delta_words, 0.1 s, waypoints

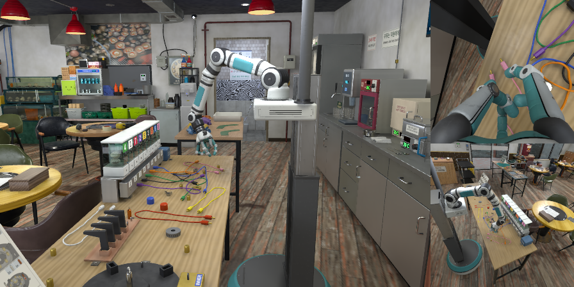R -28 481 1958, 40 85 -34, -65 52 56, 39, tips 0 28 100, 20 -6 146, 16 22 108, -16 22 109, -20 -6 146. Base. Camera 1418, 0 21 98, 100 1 0

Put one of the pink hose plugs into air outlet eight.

R right 4 down 24 away 1 cw 2 close 1t500500500i500500500m500500500r500500500l500500500 B499500500
